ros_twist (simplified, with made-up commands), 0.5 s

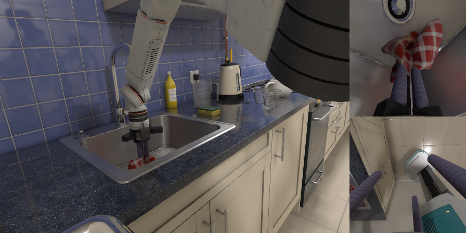R 410 -91 1149, 0 0 -100, 0 -100 0, 116. L 566 536 847, -1 0 -100, 1 -100 0, 11. Camera -129 387 1197, 96 3 -27, 1 -100 -8

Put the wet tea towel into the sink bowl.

right_twist: {linear: {x: 0.000, y: 0.000, z: 0.000}, angular: {x: 0.00, y: 0.00, z: 0.00}}
right_gripper: {position: 0.116}
left_twist: {linear: {x: 0.002, y: 0.004, z: -0.080}, angular: {x: 0.00, y: 0.00, z: 0.00}}
left_gripper: {position: 0.004}
